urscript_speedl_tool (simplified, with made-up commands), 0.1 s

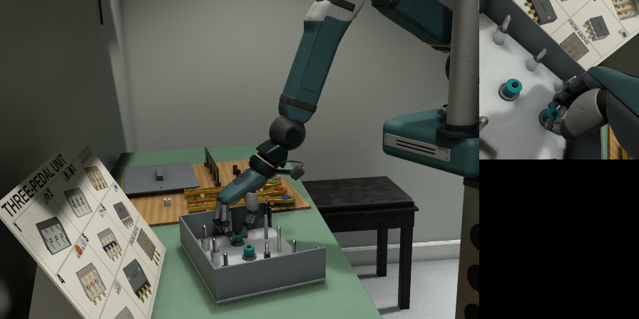R -25 449 1046, -4 100 -1, -97 -4 -26, 13, tips 15 32 124, 23 60 126, 6 58 125. Base. Camera 1261, -1 27 96, 100 4 0

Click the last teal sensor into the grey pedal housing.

speedl(in_tool([0.000, 0.000, -0.004, 0.00, 0.00, 0.00]), a=5)
rq_move(255)
set_thumb([0.000, 0.000, 0.000])
set_index([0.000, 0.000, 0.000])
set_middle([0.000, 0.000, 0.000])
set_base([0.000, 0.000, 0.00])
